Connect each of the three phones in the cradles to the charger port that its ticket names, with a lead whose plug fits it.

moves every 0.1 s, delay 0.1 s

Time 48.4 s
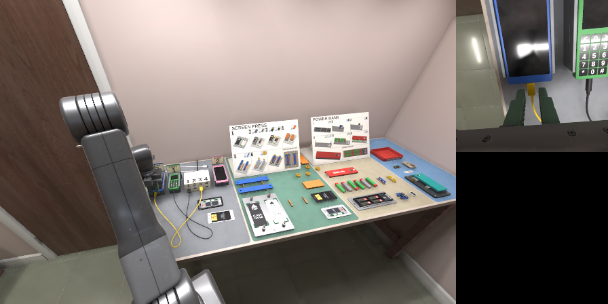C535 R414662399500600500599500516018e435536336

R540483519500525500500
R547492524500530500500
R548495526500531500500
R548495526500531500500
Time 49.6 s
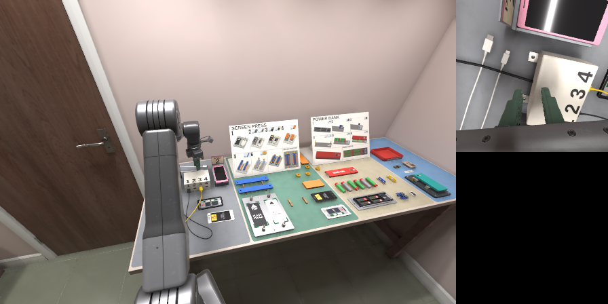C535 R461657439500600500542500409026e457551359

R514509546501527500500
R512508538500522500500
R508505526501515500500
R504502513501508500500
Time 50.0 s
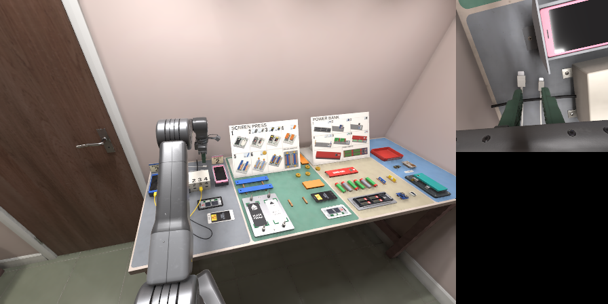C535 R468661459500600499503499400026e461570372

R501499504501503500500
R500499500
hold
hold
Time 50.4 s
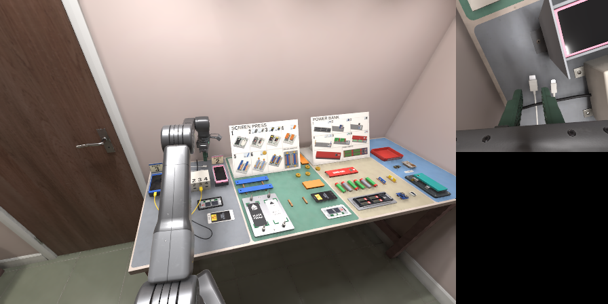C535 R469662462500600500496500400026e461575374

hold
hold
R498498498
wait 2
R500499499
